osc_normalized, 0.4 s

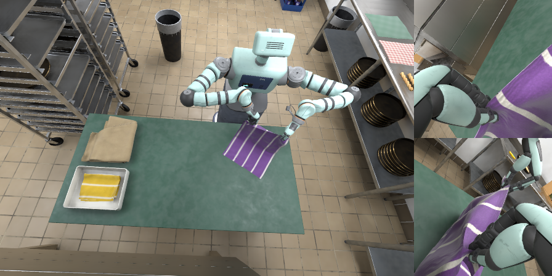R 369 -6 211, 12 1 -99, 45 89 6, 0, tips 10 31 105, 17 40 105, 3 42 106. L 457 169 222, 13 -7 -99, -88 44 -15, 0, tips 12 -33 106, 18 -41 105, 5 -41 107. Base. Camera 955 -280 1147, -43 2 -90, -9 99 7

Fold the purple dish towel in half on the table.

[-0.002, -0.001, -0.005, 0.006, 0.007, -0.001, 1.00, 0.000, 0.000, 0.000, 0.000, 0.000, 0.000, 0.000, 0.000, 0.000, -0.007, 0.004, -0.005, 0.000, 0.000, 0.000, 1.00, 0.000, 0.000, 0.000, 0.000, 0.000, 0.000, 0.000, 0.000, 0.000, 0.000, 0.000, 0.000]
